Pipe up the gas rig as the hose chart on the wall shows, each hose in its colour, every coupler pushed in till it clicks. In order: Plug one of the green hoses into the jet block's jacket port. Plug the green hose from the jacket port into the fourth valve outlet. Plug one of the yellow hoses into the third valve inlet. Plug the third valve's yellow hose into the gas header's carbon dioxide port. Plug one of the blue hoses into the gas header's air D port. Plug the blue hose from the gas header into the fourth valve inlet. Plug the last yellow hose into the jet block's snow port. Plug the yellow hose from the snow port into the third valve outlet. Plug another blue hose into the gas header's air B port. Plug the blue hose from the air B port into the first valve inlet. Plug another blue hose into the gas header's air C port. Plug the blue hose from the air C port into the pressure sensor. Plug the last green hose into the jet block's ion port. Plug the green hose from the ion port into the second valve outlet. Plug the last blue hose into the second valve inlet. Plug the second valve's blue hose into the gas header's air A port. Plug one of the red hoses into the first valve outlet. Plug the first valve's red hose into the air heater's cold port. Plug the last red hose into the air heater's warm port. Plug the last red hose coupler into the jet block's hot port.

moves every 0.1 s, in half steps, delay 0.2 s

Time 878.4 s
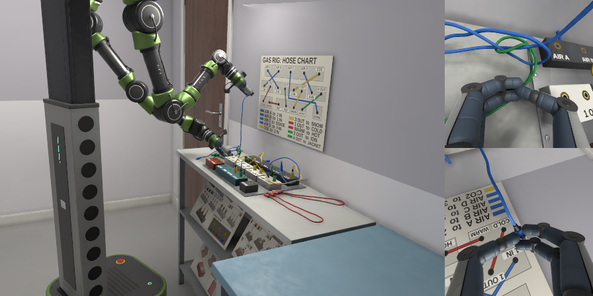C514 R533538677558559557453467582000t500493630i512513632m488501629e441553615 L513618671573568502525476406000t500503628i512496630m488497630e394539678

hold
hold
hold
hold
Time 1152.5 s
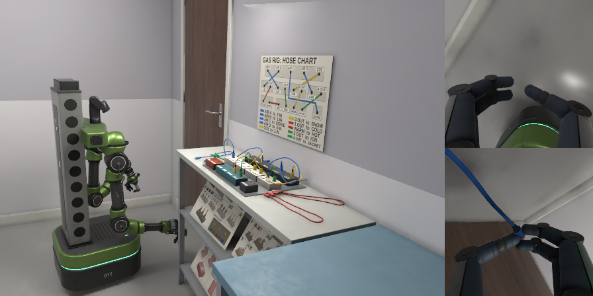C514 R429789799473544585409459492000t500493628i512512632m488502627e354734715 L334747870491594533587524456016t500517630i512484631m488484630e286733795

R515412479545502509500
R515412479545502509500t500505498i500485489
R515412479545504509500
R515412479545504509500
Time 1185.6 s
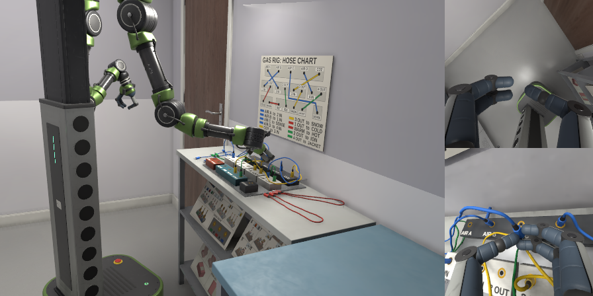C514 R550603618552564556557523421000t500492628i512512632m488503628e448552589 L363570743483594531594524477016t500517630i512484631m488484630e332556658

R518516523509500487500
R511518517509498487500
R507516513508498488500
R503512508
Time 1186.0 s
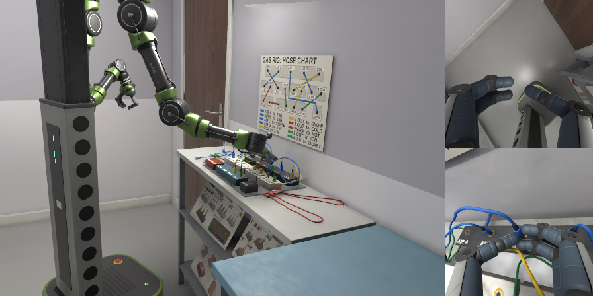C514 R554605623556558559558523422000t500492628i512512632m488503628e452550589 L363570743483594531594524477016t500517630i512484631m488484630e332556658

R501510507
R500508504
R498508504499500502500
R497508501495500502500
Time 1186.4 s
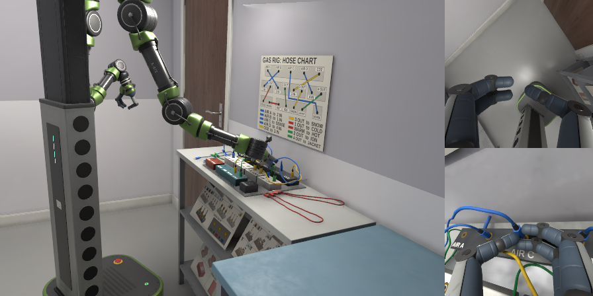C514 R556608625559553562560523423000t500492628i512512632m488503628e455549589 L363570742483594531594524477016t500517630i512484631m488484630e332556658

R496506498491500504500
R496506495487500507500
R496504495487500507500t500505497i500491495
Rt500506496m500499499
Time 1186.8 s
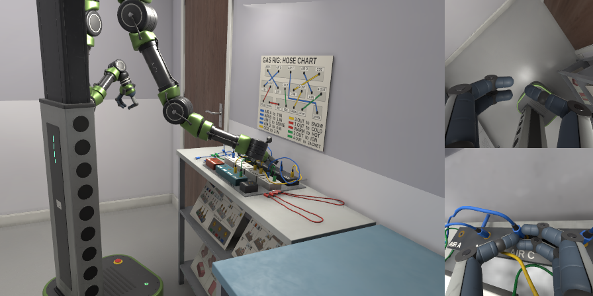C514 R556609625558554561560522423000t500492628i512512632m488502628e455549589 L363570743483594531594524477016t500517630i512484631m488484630e332556658

Rt500507496i500490495m500498499
Rt500508495i500489494
Rt500509494i500488493m500497498
hold
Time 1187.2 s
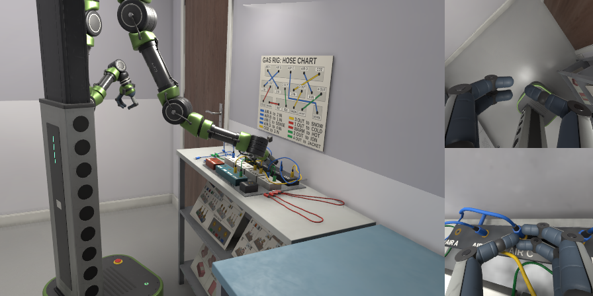C514 R555610624556559558559519422000t500492628i512512632m488502628e455549590 L363570743483594531594524477016t500517630i512484631m488484630e332556658

hold
hold
R496502498499502502500
R496502498491502504500
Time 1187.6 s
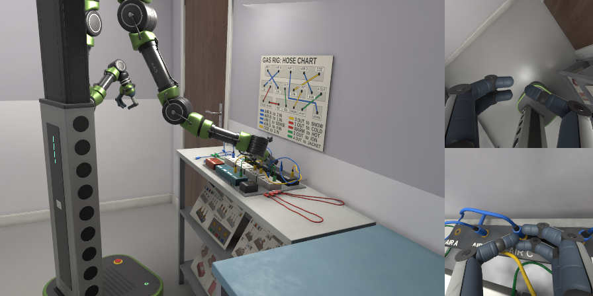C514 R555610624556559558559519422000t500492628i512512632m488501627e455549590 L363570743483594531594524477016t500517630i512484631m488484630e332556658

R496502498481500511500
R496500498473500513500
R496500498469500516500
R496500495469500516500
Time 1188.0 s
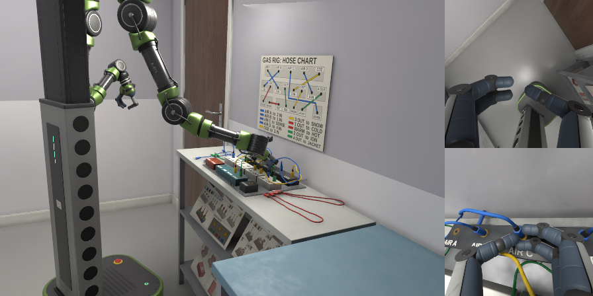C514 R556610624555563555559517421000t500492628i512512632m488501627e454549590 L363570743483594531594524477016t500517630i512484631m488484630e332556658

R496502495469500516500
R497504496478500511500
R498506495
hold
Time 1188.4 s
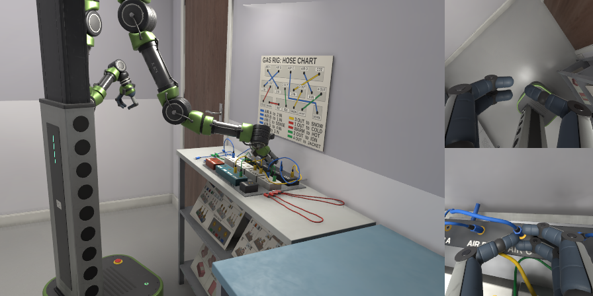C514 R555610624549577542558508419000t500492628i512512632m488501627e455549593 L363570743483594531594524477016t500517630i512484631m488484630e332556658

R496506495
R495504497
R496504500
R497504501
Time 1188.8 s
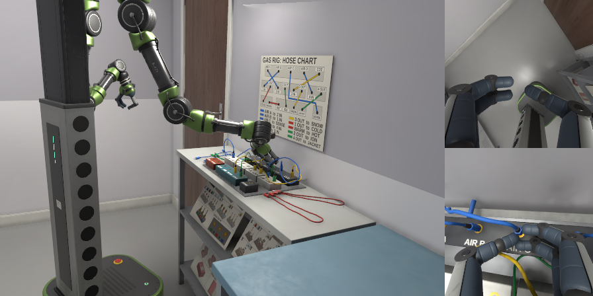C514 R555611624547579539558506418000t500492628i512512632m488501627e455549593 L363570743483594531594524477016t500517630i512484631m488484630e332556658

hold
R498504499
hold
hold
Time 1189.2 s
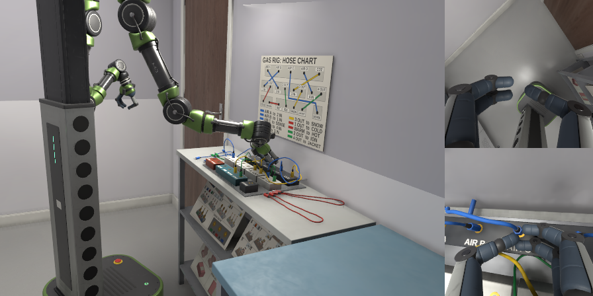C514 R555611624547579539557506418000t500492628i512512632m488501627e455549593 L363570743483594531594524477016t500517630i512484631m488484630e332556658

R496508498t500515489i500483490m500494496
R496510498t500520483i500479486m500490493
Ri500478486m500490493
hold
hold
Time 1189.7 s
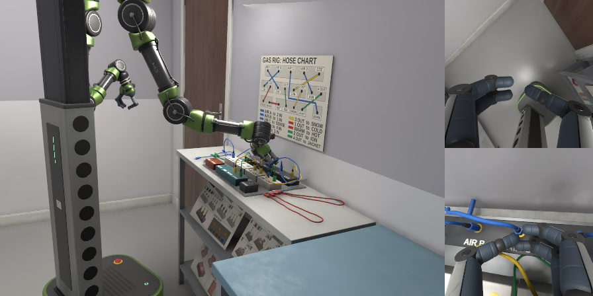C514 R555611624547579539557506418000t500492628i512513632m488499626e455549593 L363570743483594531594524477016t500517630i512484631m488484630e332556658

R496508498
R496510500
hold
hold
hold
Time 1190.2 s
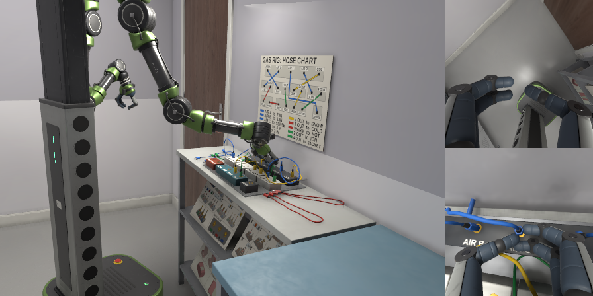C514 R555611624548579539557506418000t500493627i512513632m488498626e455549593 L363570743484594531594524477016t500517630i512484631m488484630e332556658

R495508497
R493508496
R495508497
R498508499
R497508501
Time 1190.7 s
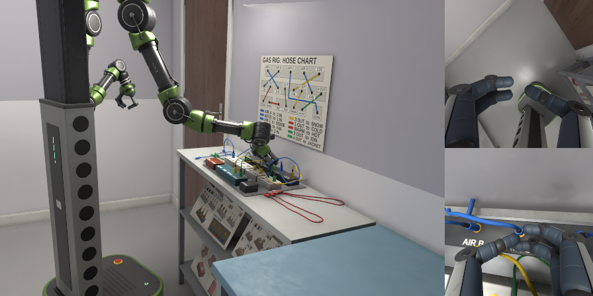C514 R555612624548579539557506418000t500493627i512513632m488498626e455549593 L363570743483594530594524477016t500517630i512484631m488484630e332556658

R496508503
R495508502
R493508501
R492508498
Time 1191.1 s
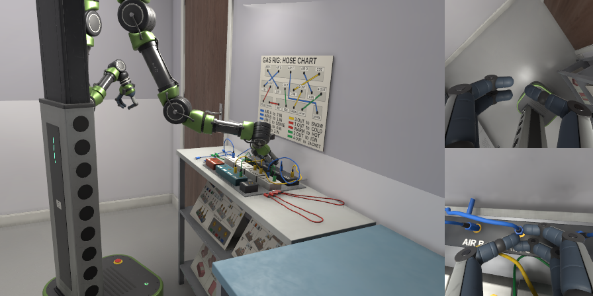C514 R555612624548579539557506418000t500493627i512513632m488498626e455549593 L363570743484594531594524477016t500517630i512484631m488484630e332556659

R495508497
hold
hold
hold
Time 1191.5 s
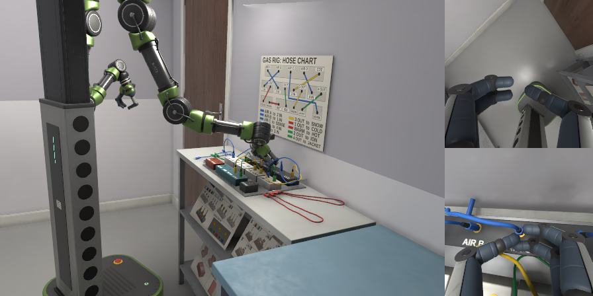C514 R555612624548579539557506418000t500493627i512513632m488498626e455549593 L363570743483594531594524477016t500517630i512484631m488484630e332556659

R493508496
R494510495
R496510495
R499508497
R499508502
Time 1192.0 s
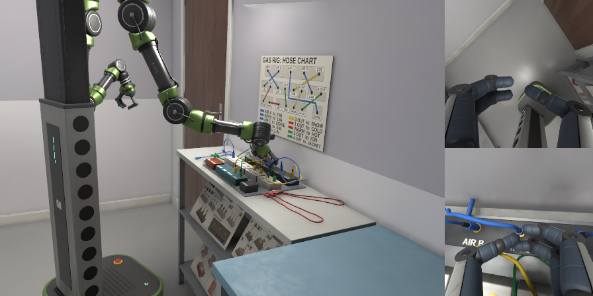C514 R555612624548579539558506418000t500493627i512513632m488498626e455549593 L363570743483594530594524477016t500517630i512484631m488484630e332556659

R498508504
R494508504
R490508502
R492508498
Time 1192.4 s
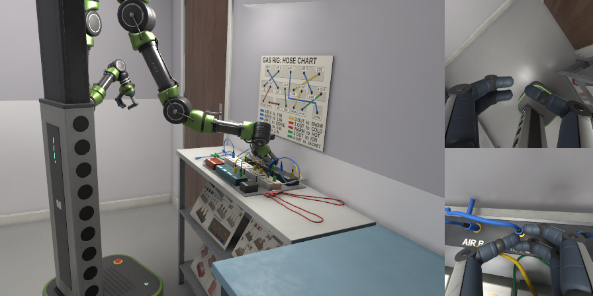C514 R555612624548579539557506418000t500493627i512513632m488498626e455549593 L363570743484594531594524477016t500517630i512484631m488484630e332556658

R495508497
hold
R495508497
hold
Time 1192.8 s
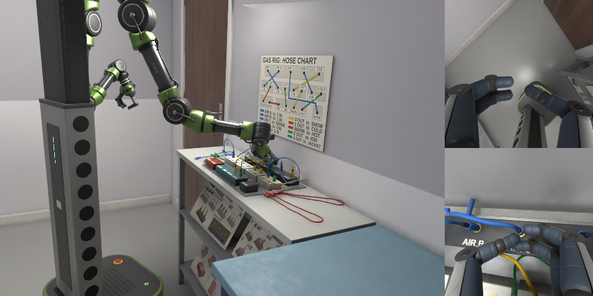C514 R555612624548579539557506418000t500493627i512514632m488498626e455549593 L363570743483594531594524477016t500517630i512484631m488484630e332556658

hold
R496504500t500517487i500479488m500495496
R497500501t500507494i500488493m500503500
R499498502t500495500i500498497m500514503
R497496501t500491502i500502498m500517504
R498496499t500490503i500503499
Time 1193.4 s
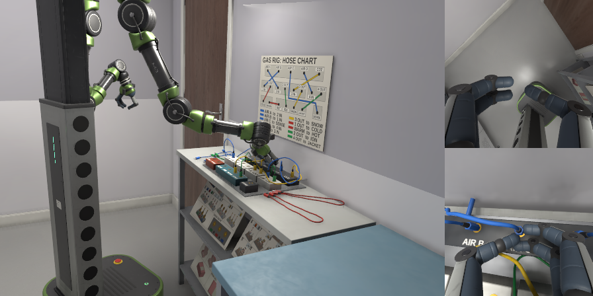C514 R555612624548579539557506418000t500493627i512513632m488498626e455549593 L363570743483594531594524477016t500517630i512484631m488484630e332556659

R495496497t500491503i500503500m500511504
R493496492t500497501m500508503
R491496487503500499500m500507503
R491492482506500496500t500501500m500506502
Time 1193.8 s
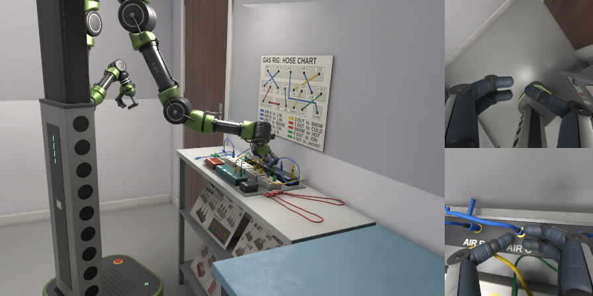C514 R555611624547579539557506418015t500482630i512516630m488514629e454549593 L363570743483594531594524477016t500517630i512484631m488484630e332556658

R489486481509500496500t500501500m500504502
R490478484512500495500
R492474489512500495500m500498500
R496476495510500494500m500496499
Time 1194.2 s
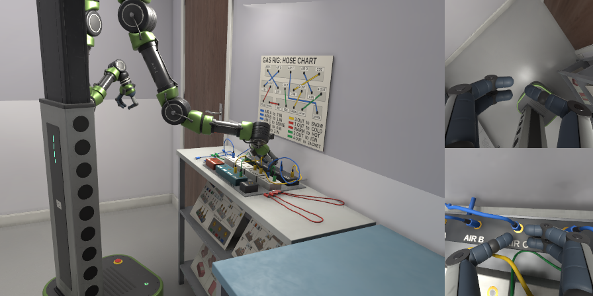C514 R554610622548578541557508419018t500483630i512516630m488519631e453550592 L363570743483594531594524477016t500517630i512484631m488484630e332556658

R498484499507500495500
hold
R499496502503500499500
hold
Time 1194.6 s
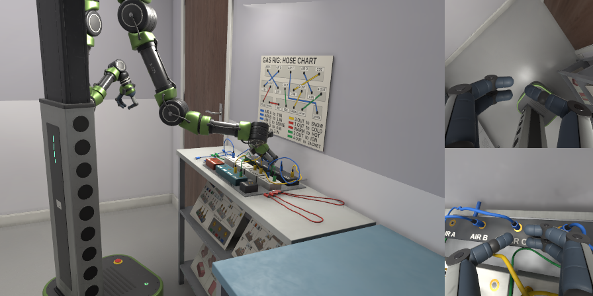C514 R553607620550574545558510419016t500483630i512516630m488517631e451551591 L363570742483594531594524477016t500517630i512484631m488484630e332556658

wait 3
R496498498
hold
hold
R496496500
hold
hold
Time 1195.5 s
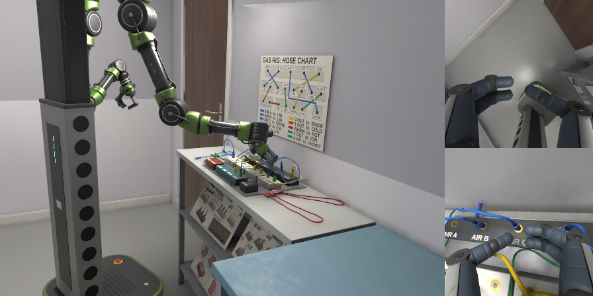C514 R553606621551573546558511419016t500483630i512516630m488516631e451551591 L363570743483594531594524477016t500517630i512484631m488484630e332556658

hold
R507502513m500499499
R517504524t500501500i500499500
R517504524
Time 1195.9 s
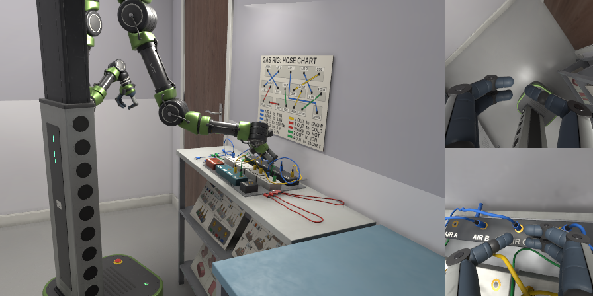C514 R553606621551573546558511419016t500483630i512516630m488516631e451551591 L363570743483594531594524477016t500517630i512484631m488484630e332556658

R511500514
R504498506
hold
hold
